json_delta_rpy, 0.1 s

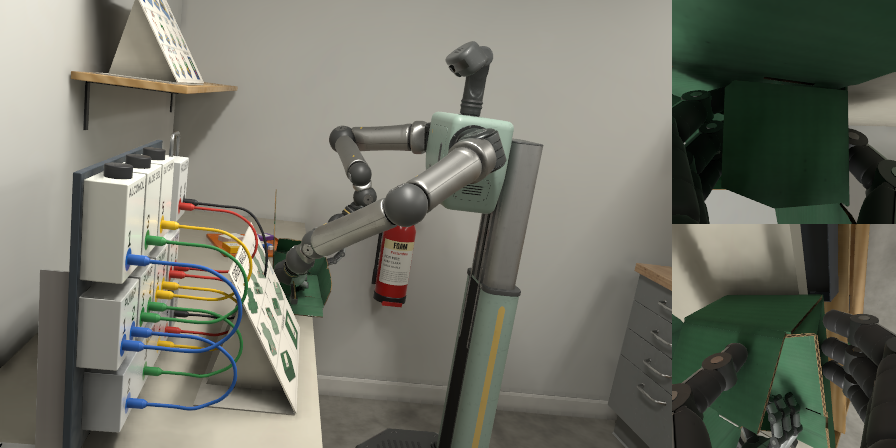R 438 -94 935, 52 7 -85, -85 10 -51, 59, tips 0 -39 145, 23 38 146, 0 38 147, -23 39 146. L 552 83 884, 15 -83 -54, 98 19 -1, 59, tips 0 41 145, 23 -42 145, 0 -36 146, -23 -36 146. Base. Camera 579 1817 1451, -9 -97 -21, -99 6 13

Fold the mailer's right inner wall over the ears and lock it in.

{"right": {"position": {"x": 4.9, "y": 2.9, "z": -7.3}, "rotation": {"roll": -3.4, "pitch": 6.1, "yaw": 0.7}, "thumb": {"thumb_x": 0.0, "thumb_y": 0.6, "thumb_z": 1.3}, "ring": {"ring_x": 0.0, "ring_y": -1.0, "ring_z": 0.2}}, "left": {"position": {"x": -0.1, "y": 0.4, "z": 0.0}, "grip": 0.45}}
